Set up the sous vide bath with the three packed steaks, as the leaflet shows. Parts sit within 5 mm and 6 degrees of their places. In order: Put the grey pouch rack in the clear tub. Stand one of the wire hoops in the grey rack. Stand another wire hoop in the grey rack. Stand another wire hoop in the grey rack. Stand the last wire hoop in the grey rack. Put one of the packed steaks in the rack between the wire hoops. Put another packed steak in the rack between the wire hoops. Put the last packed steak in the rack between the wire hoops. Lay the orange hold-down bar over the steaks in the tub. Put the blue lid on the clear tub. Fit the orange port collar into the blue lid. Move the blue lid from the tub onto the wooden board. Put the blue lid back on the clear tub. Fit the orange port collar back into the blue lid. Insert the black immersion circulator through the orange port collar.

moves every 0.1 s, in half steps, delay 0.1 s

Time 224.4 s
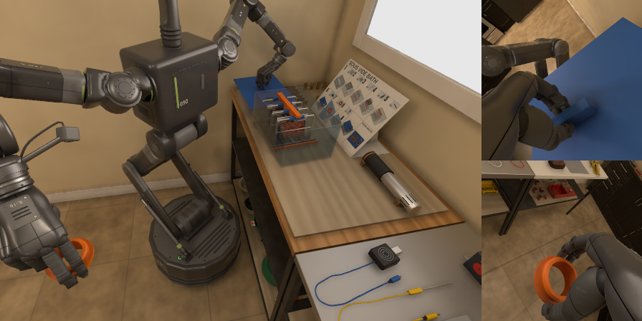C542 R433607305500600500566500425067t515506624i524588625m506588626r490543556l478542551e359558374 L538654580500600500596500527011t515466624i523441626m507441626r490460557l479460552e508557579

L501430497501500502500e473470492
L501430497r500498499l500499499
L501430497
L502430499
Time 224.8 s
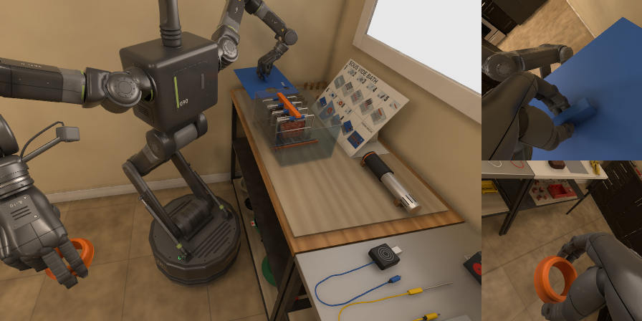C542 R433607305500600500566500425067t515506624i524588625m506588626r490543556l478542551e359558374 L538641580500600500596500527011t515466624i523441626m507441626r490459556l478459551e502551578

L501430497
L501430497
L503434492
L509448470
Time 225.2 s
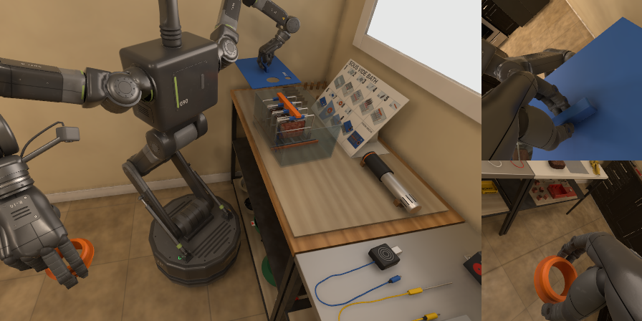C542 R433607305500600500566500425067t515506624i524588625m506588626r490543556l478542551e359558374 L538627579500600500596500527011t515466624i523441626m507441626r490458556l478459551e498545575

L518464445
L526480416
L531486398
L534490388500498500500e532502493
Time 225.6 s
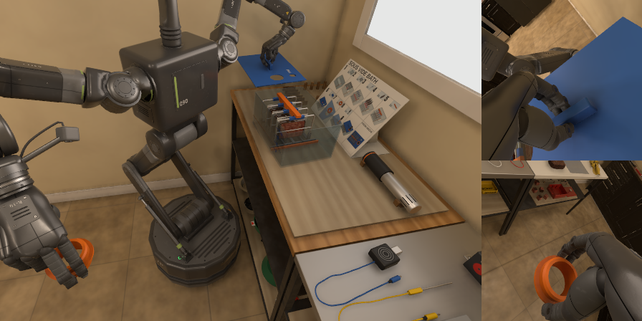C542 R433607305500600500566500425067t515506624i524588625m506588626r490543556l478542551e359558374 L542621567499600500596500527011t515466624i523441626m507441626r490458556l478459551e499542572

Rt502516499m500492498 L535492386e539506495
L535494386e546506492
L535494386497498499500
L535496386
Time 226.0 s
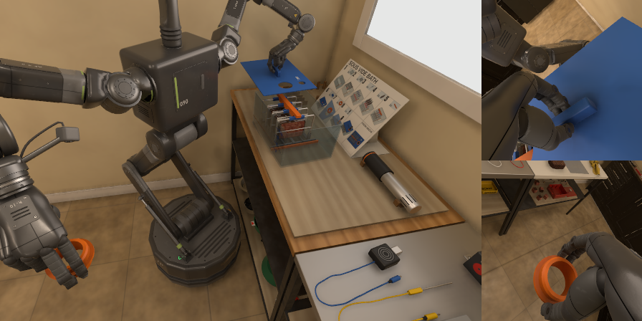C542 R433607305500600500566500425067t517506624i524588625m506588625r490543556l478542551e359558374 L548620545499600501596500528011t515466624i523441626m507441626r490458556l478459551e507542570

L535496386
L535496386497498499500
Rt499516499 L537498385
L537500385t501481494m499511495r500499500l500499500
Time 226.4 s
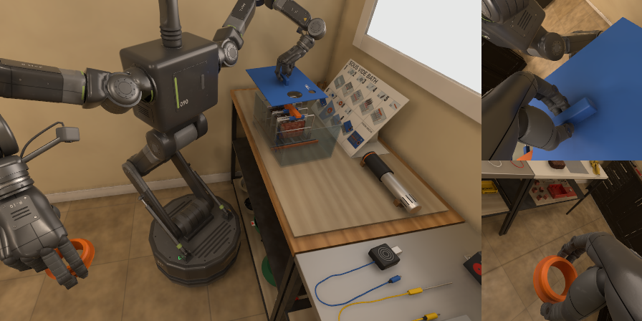C542 R433607305500600500566500425067t517506624i524588625m506588625r490543556l478542551e359558374 L555620522500600500596500529011t515466624i523441626m507441626r490458556l478459551e521545567

L535502386500496500500
L534504390e573504441
L533508397497498499500e564496434
L525510420
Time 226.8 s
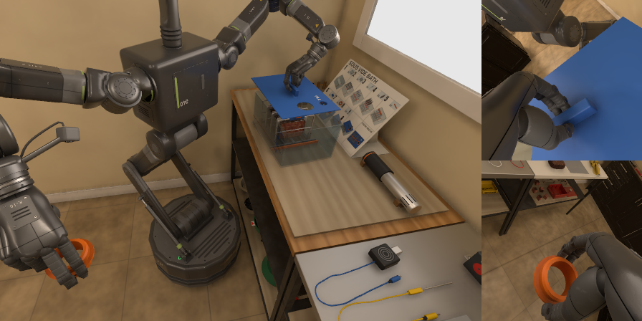C542 R433607305500600500566500425067t516506624i524588625m506588625r490543556l478542551e359558375 L561621500499600501595500530011t515467624i523441626m507441626r490457556l478458551e537548557

L517510447
L511506474
hold
hold
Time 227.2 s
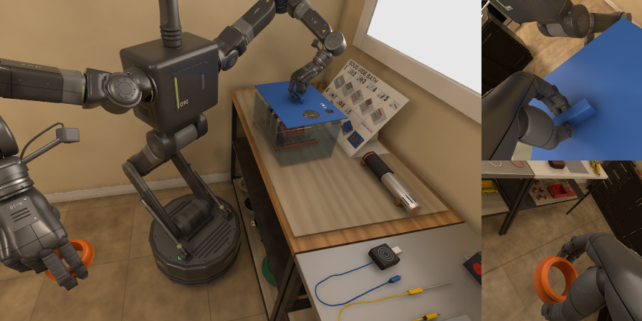C542 R433607305500600500566500425067t516506624i524588625m506588625r490543556l478542551e359558375 L564623490500600500595500530011t515467625i523441626m507441626r490457556l478458551e544547548

hold
hold
hold
L500508500499498503500
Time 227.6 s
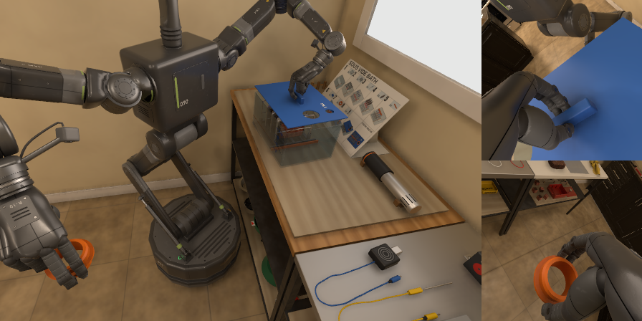C542 R433607305500600500566500425067t516506624i524588625m506588625r490543556l478542551e359558375 L564623491500600500595500530011t515467625i523441626m507441626r490457556l478458551e544547548

L496518502497496503500
L496522502
L500520500
L502518499498500501500
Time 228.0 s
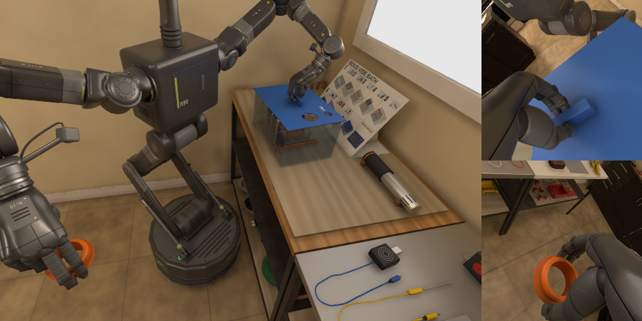C542 R433607305500600500566500425067t516506624i524588625m506588625r490543556l478542551e359558375 L564627491499600498595502532011t515467625i523441626m507441626r490457556l478458551e545549549

L502514499
L500508500
hold
hold
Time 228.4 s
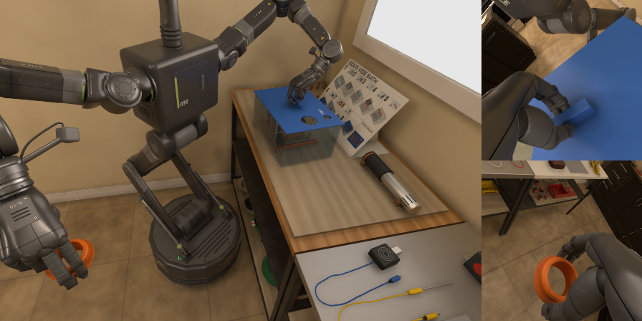C542 R433607305500600500566500425067t516506624i524588625m506588625r490543556l478542551e359558375 L564629491498600497595502532011t515467625i523441626m507441626r490457556l478458551e546550549

hold
R515496509505500496500 Lt502485495i499507497m499508496
R531496522511498491500 L503494501t500495499i500502499m500503499
R550494536520498485500 L503480501t500501500i500499500m500499500
R564492545527496482500 L502464499t500501500i500499500m500499500
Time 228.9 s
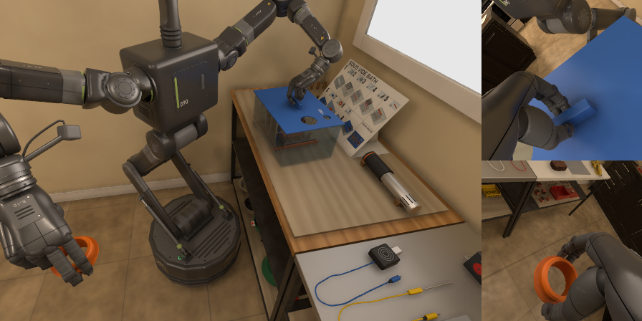C542 R436607307503600504567501426067t515506624i524588625m506588625r490543556l478542551e359558374 L563629491498600497595502532011t515467625i524441625m507440626r490457556l478458551e546550549

R574492552530496479500 L502446499t500501500i500498500m500498500
R577492555532496478500 L501434497t500502500i500498500m500498500
R578490556531496476500 L503434492499498503500t500505500i500494500m500494500r500501502l500501501
R578492556531496476500e517532467 L506444482496494506500t500510500i500489500m500489500r500502506l501502505
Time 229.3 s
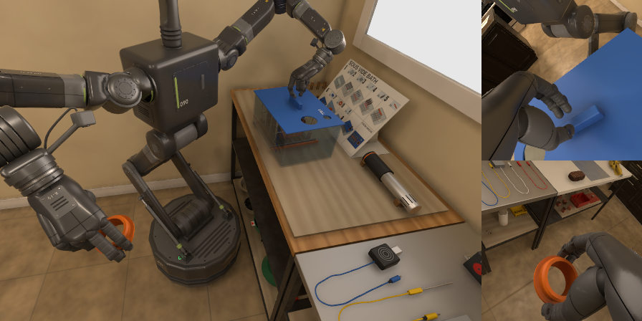C542 R450606318516596523569506428067t515506624i524588625m506588625r490543556l478542551e361564368 L564620491499600497595502532015t515469625i524439626m507438626r490457556l478458551e543547550

R578492556532496478500e518534466 L509456464492488512500t500514500i500485500m500485500r500501505l500502503
R580492556534496477500e520538466 L513464447487482516500t500517500i500483500m500483500r500501503l501502505
R580494556533496475500e523552462 L515468437484478518500t500518499i500483499m500483499r500500502l500501504
R580494556531496476500e525562461 L514466436482476518500t500514499i500487499m500487499
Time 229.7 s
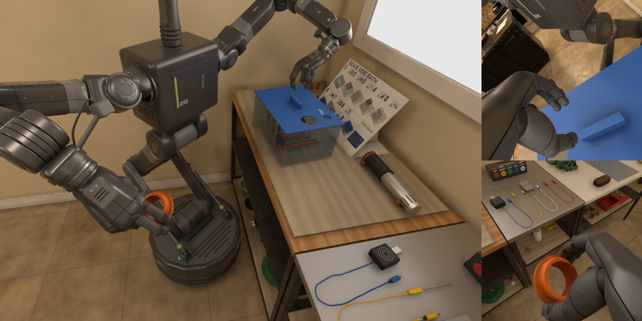C542 R466604330529585544572511432067t515506624i524588625m506588625r490543556l478542551e365571361 L565610484492599492592511539045t515483625i524423626m507423626r490459561l478460555e543545547

R578494556531496476500e532580458 L514464434482476520500i500492500r500500502
R578494556532496478500e545622451 L514464434482476520500r500500502l501500502
R578494556532496478500e560638456 L513466432482476518500
R581492559533496475500e566620466 L513464432482476518500r500500502
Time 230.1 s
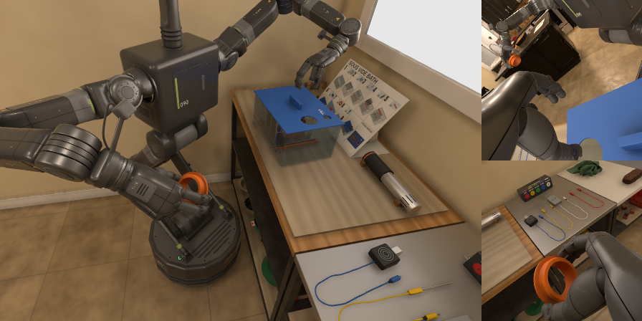C542 R482603342540567562576514437067t515506624i524588625m506588625r490543556l478542551e372588352 L567603470481596478582528551071t515496624i524410625m507410625r490459563l478461559e547546543

R581498559533496475500 L512468434482476520500
R579494560531496476500 L512466436482476518500
R579494560531496476500 L512466434482476518500r500501501
R579494560531496476500 L512464434480476519500
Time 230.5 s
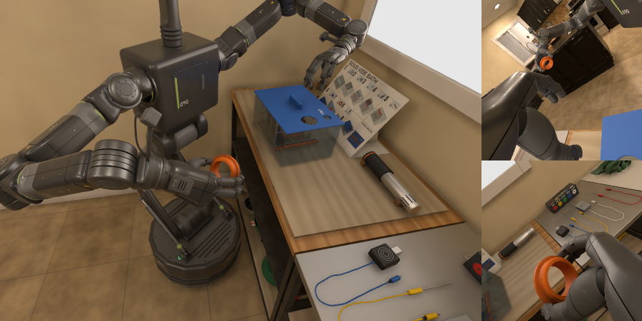C542 R498601354547544576580514442067t515506624i524588625m506588625r490543556l478542551e385609347 L569596456474589463568544559072t515497624i524410625m507410625r490459565l479461560e550547539

R579496560532498478500 L510466435481476521500
R577496559532498478500 L510466435482476518500
R578496563531496476500 L509464433482476518500
R577496561531496476500 L507466434482476518500
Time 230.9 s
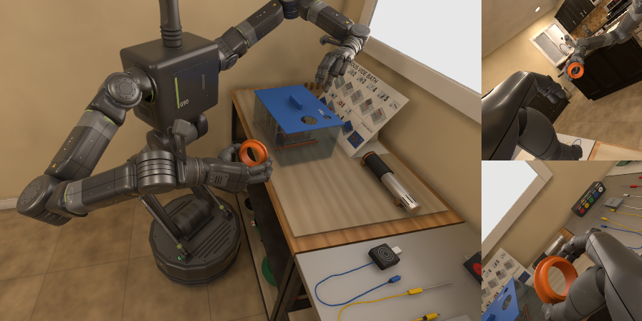C542 R514599367550519585584514447067t515506624i524588625m506588625r490543556l478542551e399623346 L571589441469579448550560562072t515497624i524410625m507410625r490460566l479461560e553549536

R579496560532498478500 L508466436482476518500
R577496561532498478500 L508468442484478518500
R578496563531496476500 L505474455486484514500
R579496565533496475500 L502482469491488510500
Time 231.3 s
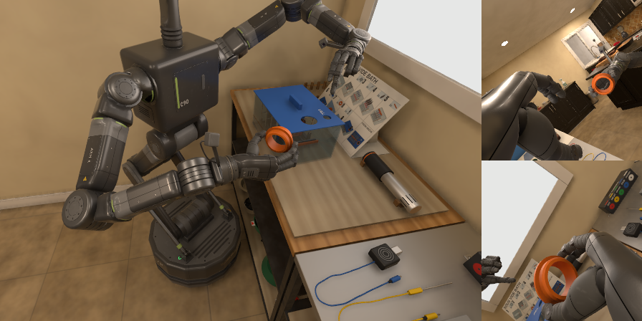C542 R531597379549492587587511452067t515506624i524588625m506588625r490543556l478542551e416636351 L573582428469569434532573561072t515497624i524410625m507410625r490460566l479461560e555550533

R578496563532498478500 L500490485495492504500
R579494565532498478500
R579494565531498476500
R578496563531496476500e598548604
